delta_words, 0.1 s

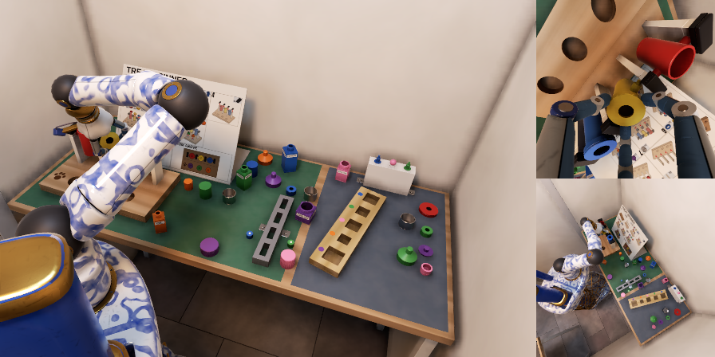R -423 682 924, 3 88 47, 11 -47 88, 49, tips 0 -32 146, 28 17 146, -29 16 146. Base. Camera 838, 3 66 75, 100 -5 0

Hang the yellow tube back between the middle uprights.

R up 1 away 2 cw 3 close 15t500511496i483492494m516492494 B500500500
